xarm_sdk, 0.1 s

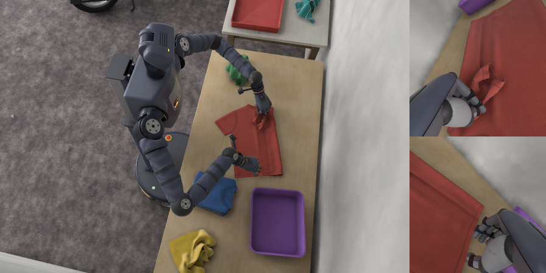R 510 -160 863, 0 0 -100, 98 22 0, 26, tips 15 26 124, 21 68 126, 4 67 125, -12 68 121, -28 70 109. L 518 200 804, 0 0 -100, -66 75 0, 0, tips 10 -50 121, 19 -45 124, 3 -51 125, -13 -51 122, -28 -53 110. Base. Camera 453 -776 2382, -12 44 -89, 98 21 -2
right.set_servo_cartesian([509.7, -159.5, 863.1, 179.7, 0.0, 102.7])
right.set_gripper_position(232)
right.move_thumb(15.2, 26.1, 124.3)
right.move_index(21.0, 67.5, 125.7)
right.move_middle(4.2, 67.1, 124.9)
right.move_ring(-12.3, 67.6, 121.2)
right.move_little(-27.8, 69.6, 109.5)
left.set_servo_cartesian([517.6, 200.3, 803.9, 179.9, -0.2, -138.7])
left.set_gripper_position(0)
left.move_thumb(10.3, -50.4, 121.1)
left.move_index(19.3, -45.4, 123.7)
left.move_middle(3.0, -51.1, 125.4)
left.move_ring(-12.9, -50.6, 121.9)
left.move_little(-28.5, -53.2, 110.0)
base.move(0.0, 0.0, 0.0)

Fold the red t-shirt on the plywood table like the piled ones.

right.set_servo_cartesian([509.8, -159.7, 863.0, 179.7, 0.0, 102.8])
right.set_gripper_position(234)
right.move_thumb(15.1, 25.7, 124.4)
right.move_index(21.0, 68.0, 125.2)
right.move_middle(4.2, 67.0, 125.0)
right.move_ring(-12.3, 67.7, 121.7)
right.move_little(-27.4, 69.4, 109.2)
left.set_servo_cartesian([518.8, 200.1, 804.1, 180.3, -0.1, -139.2])
left.set_gripper_position(170)
left.move_thumb(15.3, -28.4, 124.1)
left.move_index(20.3, -65.4, 125.7)
left.move_middle(4.0, -66.1, 125.4)
left.move_ring(-12.9, -63.6, 121.9)
left.move_little(-27.8, -67.6, 109.4)
